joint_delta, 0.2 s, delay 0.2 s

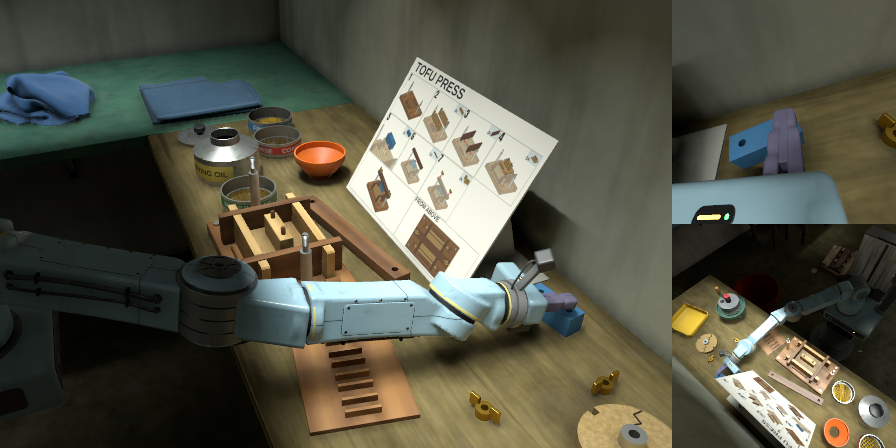R joints 36 96 80 30 -6 0 102, 910 -302 62, 98 -11 -18, -12 -99 0, 0. Torso joints 505. Camera 310 -851 669, 32 78 -54, 92 -38 0

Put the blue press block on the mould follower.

R489522540476478512473501
